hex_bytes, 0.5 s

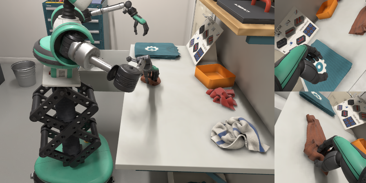R 85 699 1316, 3 100 9, 45 -10 89, 23, tips 15 30 125, 21 69 126, 4 67 125, -12 60 122, -28 67 110. L 34 546 1766, 0 100 0, -93 0 36, 45, tips 15 -16 124, 21 -77 125, 4 -77 125, -12 -77 121, -28 -80 109. Base. Camera 1520, 1 51 86, 100 -2 0

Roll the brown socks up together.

800800800800800800FFF80084980380080A7F88007C98067FF79480280A78580180080080080080080085E800800800800800800800800800800800800800800800800800800
